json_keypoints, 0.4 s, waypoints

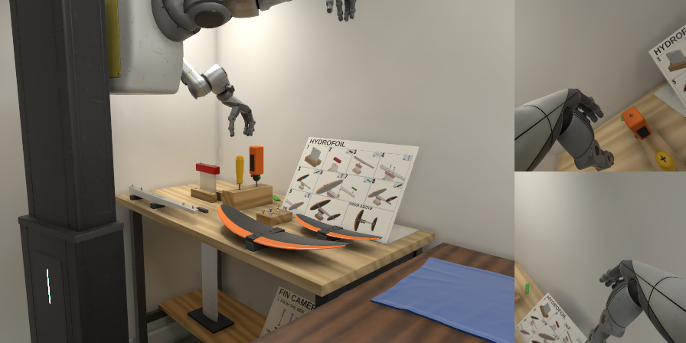R 603 -312 661, 0 0 -100, 100 0 0, 104, tips 9 -10 133, 25 112 135, 7 113 135, -11 113 131. L 646 81 274, -1 -1 -100, -97 24 1, 64, tips 12 -11 134, 25 -91 135, 7 -91 136, -12 -92 131. Base. Camera -598 -841 391, 81 55 -17, 56 -83 0
{"right": {"points": [603.2, -311.7, 781.0, 541.1, -311.6, 661.1, 664.8, -311.6, 660.8], "thumb": [8.8, -10.0, 133.1], "index": [24.9, 112.2, 134.9], "middle": [6.5, 112.7, 135.3], "ring": [-11.4, 113.1, 131.3]}, "left": {"points": [646.6, 82.3, 394.5, 604.7, 91.1, 274.7, 686.7, 71.3, 274.3], "thumb": [12.0, -10.7, 134.2], "index": [24.6, -91.4, 135.2], "middle": [6.7, -91.2, 135.7], "ring": [-11.6, -92.4, 130.9]}, "base": [0.0, 0.0, 0.000]}

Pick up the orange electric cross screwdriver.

{"right": {"points": [603.3, -312.0, 780.8, 541.1, -311.8, 661.0, 664.8, -311.7, 660.6]}, "left": {"points": [650.9, 47.4, 413.7, 609.3, 56.7, 293.8, 691.8, 37.5, 293.6], "thumb": [12.2, -11.2, 134.1], "index": [24.6, -91.7, 135.7], "middle": [6.7, -90.5, 135.7], "ring": [-11.3, -91.7, 131.0]}, "base": [-0.1, 0.1, 0.000]}
